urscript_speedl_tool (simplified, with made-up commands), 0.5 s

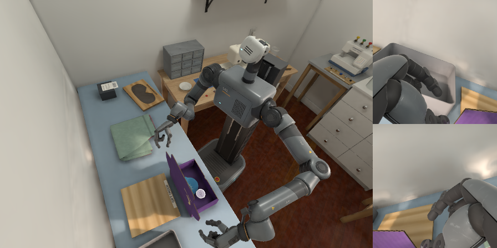R -71 862 536, 12 57 -81, -99 0 -15, 17, tips 17 23 123, 26 69 125, 6 44 75, -13 40 67. L 133 865 143, -67 58 47, 58 -1 82, 16, tips 17 -24 123, 26 -69 125, 6 -44 75, -13 -40 67. Base. Camera 1046, 5 78 62, 100 -6 0

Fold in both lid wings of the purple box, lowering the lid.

right: speedl(in_tool([0.014, -0.009, 0.024, 0.00, 0.00, 0.00]), a=5)
right: rq_move(210)
right: set_thumb([0.000, 0.000, 0.000])
right: set_index([0.000, 0.000, 0.000])
right: set_middle([0.000, 0.000, 0.000])
right: set_ring([0.000, 0.000, 0.000])
left: speedl(in_tool([0.014, 0.013, 0.020, 0.00, 0.00, 0.00]), a=5)
left: rq_move(211)
left: set_thumb([0.000, 0.000, 0.000])
left: set_index([0.000, 0.000, 0.000])
left: set_middle([0.000, 0.000, 0.000])
left: set_ring([0.000, 0.000, 0.000])
set_base([0.000, 0.000, 0.000])
